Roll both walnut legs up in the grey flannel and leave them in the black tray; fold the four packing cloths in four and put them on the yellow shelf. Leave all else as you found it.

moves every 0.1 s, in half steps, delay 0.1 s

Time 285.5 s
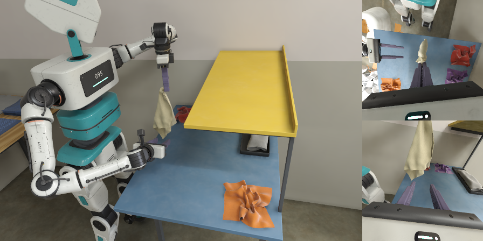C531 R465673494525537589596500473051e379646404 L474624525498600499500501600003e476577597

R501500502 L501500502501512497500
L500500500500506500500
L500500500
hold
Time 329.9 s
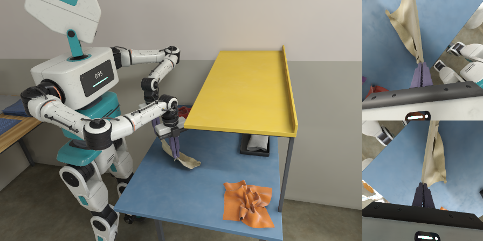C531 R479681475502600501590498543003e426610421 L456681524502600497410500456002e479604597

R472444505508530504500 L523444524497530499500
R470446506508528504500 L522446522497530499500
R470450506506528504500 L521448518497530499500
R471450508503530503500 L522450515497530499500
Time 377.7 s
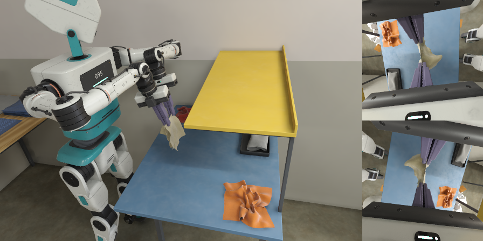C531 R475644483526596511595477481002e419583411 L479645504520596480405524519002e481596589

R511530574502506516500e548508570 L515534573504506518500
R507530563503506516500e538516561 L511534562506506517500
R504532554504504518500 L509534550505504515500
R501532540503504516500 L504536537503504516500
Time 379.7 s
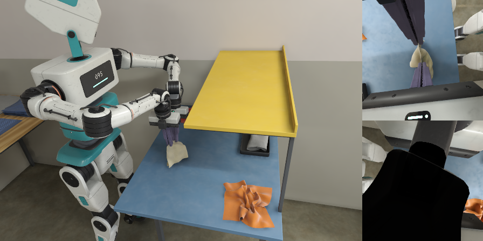C531 R473679491503599512596500474002e428600422 L477688509494597478404500526002e475617598

R493518468 L490534465494500500528
R495510480498500501500 L495522479494498502500
R496504489498500501500 L497512491
hold
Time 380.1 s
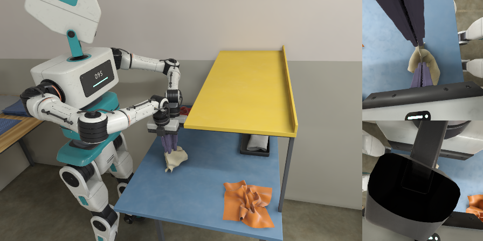C531 R471683485503599511596500474002e425602418 L475694502493596474404500526002e475622594

hold
R500500500
hold
L500500500
R499500498 L500500500500500500506
R499500496 L501496502
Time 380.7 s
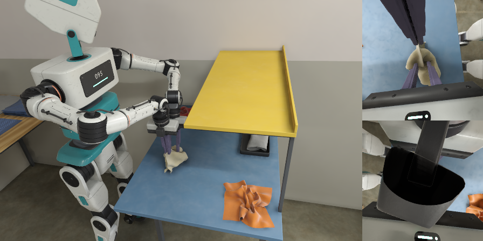C531 R471683484503599510597500474002e425601418 L475695501493596474403500526030e475622593

R497500492 L501488504502500499500
R496500482 L503472508
R492500471 L503458514504500499500
R491502467 L505452520506500498500
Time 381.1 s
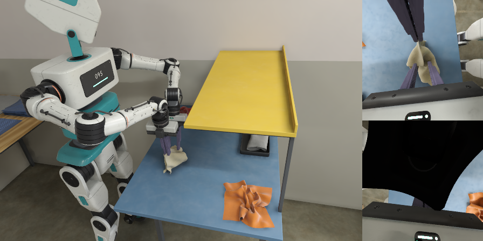C531 R470683481503599510597500474002e424601416 L476691502493597475403500526036e476621594

R490502465 L506452523508502497500
R490502465 L509456533510500499500
R490502465 L513462542514500497500
R491504467 L513466549514500497500
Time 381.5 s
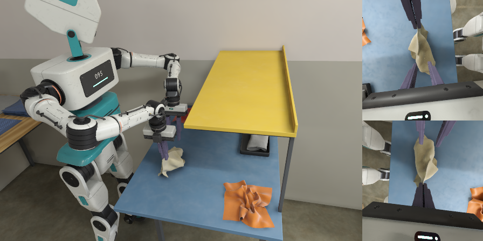C531 R468683474503599510596500474002e419601410 L477681509495598481403500526036e477615596

R492504471 L513470549512500498500
R494504477 L512478540509500497500
R496502482 L508488529508500497500
L503494516
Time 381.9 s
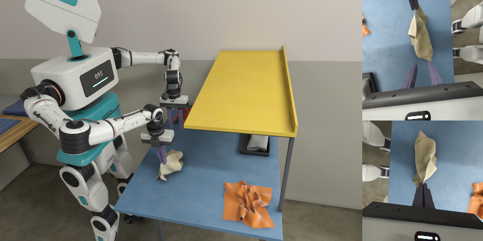C531 R466684468503599510597500474002e415602406 L480675518498599488403501526036e476610600

R499500498
Re503492503
hold
hold
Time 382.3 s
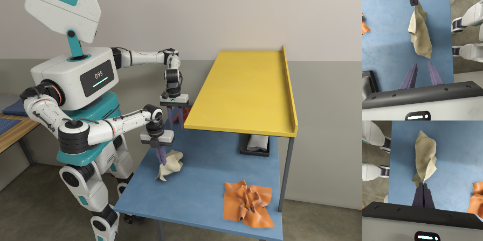C531 R466684467503599510597500474002e415601406 L480674519498599490403501526036e476610601

hold
R508508497 L499502498501502502500
R516518497498500501500 L497506497503504501500
R522526497496500501500 L495510498504506499500
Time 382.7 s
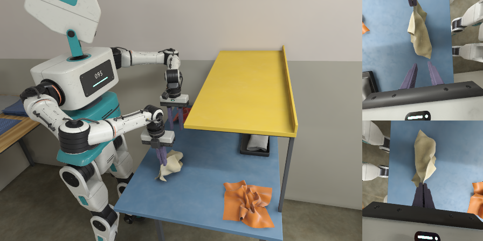C531 R467685467502599510596500474002e415601406 L480675519497599490404500527036e476610601

R528532495 L495512498504508499500
R532534493497500499500 L494514496502508499500
R533536493496500499500 L492514496504508499500
R536540494 L492516496504508499500
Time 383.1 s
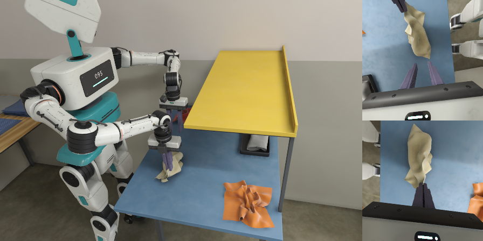C531 R473692466502600507597500474002e419605410 L479677518497600493405500532036e477611599

R536542494496502501500 L492518496504508499500
R533542493 L490520497502506499500
R530536494497500499532 L491518499502506499500
R522526497497500499500 L494514500502506499500
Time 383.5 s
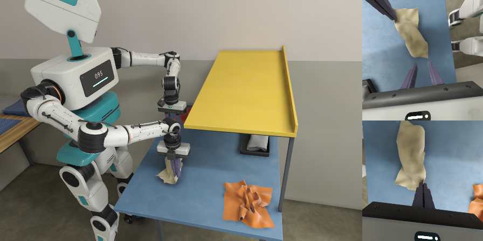C531 R481701464500600505596501473002e423610417 L477681518498600495407500537036e477612596

R514514497496500499500 L497508499502504499500
R506506498 L499504498502502499500e503494497
L500500500
hold
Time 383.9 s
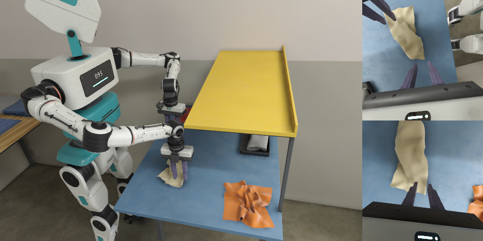C531 R483704464500600503596500473034e425612420 L476683517498600497408500540036e478613595

R502496499
R502490499 L497504499502502499500
R500480500 L497510497502506499500
R496464499e496474489 L494518496504508499500
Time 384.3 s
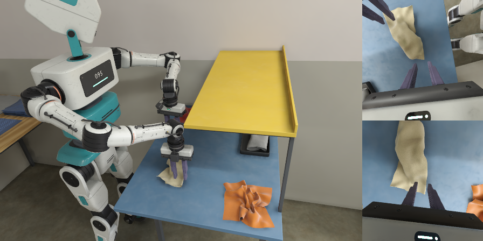C531 R483703464501600503596500473034e425612420 L476684517499600498409500541036e478612594

R494452500e497466486 L490524495504508499497
R489456500 L490524495504508499500
R480466505498500501500 L492520496502508499500
R468472511 L495514498500506500500
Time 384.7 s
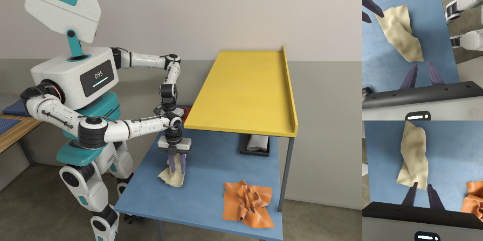C531 R481694464501600503596500473034e424606417 L474688516499600500411499546036e478614591

R455476518496500501500 L497512497500504500500
R446482521 L497512497499504498500
R444486522499500503500 L497510499500504500500
R453492517499500503500 L498506501
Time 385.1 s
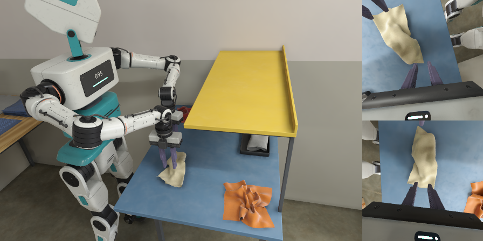C531 R473689467501600501596499473034e422603414 L474691516500600500413500549033e478616590

R467496514 L498502501500502500500
R482498508 L500502500
hold
hold
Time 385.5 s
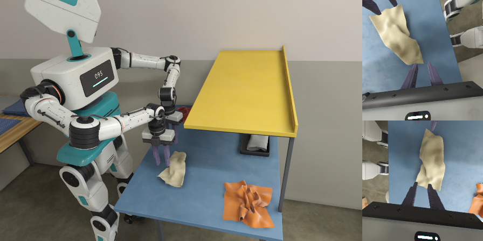C531 R465688470500600500596500473034e421602412 L473692516499600500414499551033e478616590

hold
R498512501500502500496e501498504 L502508499500498500496
R496522499500506500500 L506516498
R496532499500510500500 L509524497500496500500
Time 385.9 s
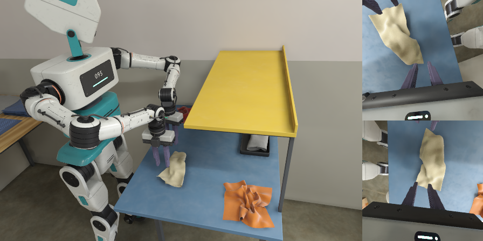C531 R465689470500600500596500472034e421602412 L474693516499600501413499550033e478617590

R494540500500512500500 L511530494499494498500
R492546503500514500500 L513538493499494498500
R490548501500516500500 L513540495500494500500
R492546501500514500500 L513536495498494501500
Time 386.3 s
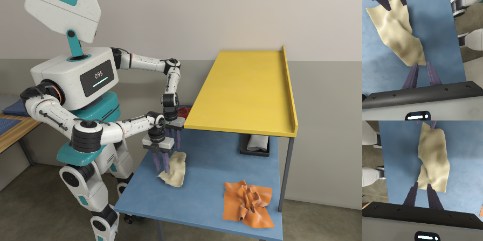C531 R463698470500600500593500463030e421606413 L476700514500600501411500546029e477620588

R494542500500512500500 L511532496499494498500
R494532500500510500500 L509524495499496498500
R496520501500506500500 L505516496
R498510501 L504508499
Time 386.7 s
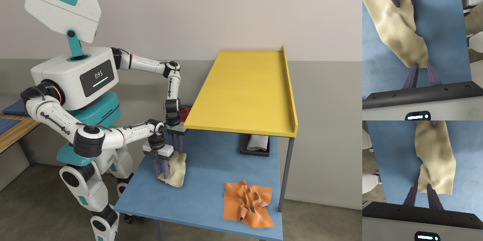C531 R462706470499600500589500455030e420612414 L478706513500600500410500543029e476623587

hold
L500500500
hold
R500500500
R500506500 L501506502
R500514500 L501510502
